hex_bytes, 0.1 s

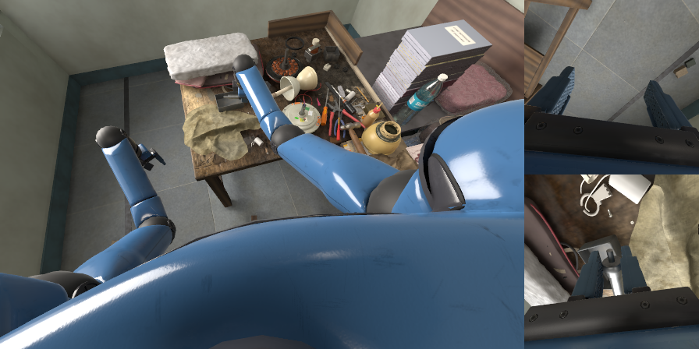R -78 666 673, -8 93 36, 1 36 -93, 27. L -452 720 333, 0 100 0, -71 0 -70, 94. Camera 1434, 0 92 40, 100 0 0

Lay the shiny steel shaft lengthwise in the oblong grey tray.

7AD79383583C80A71DFF3800801800800800800000
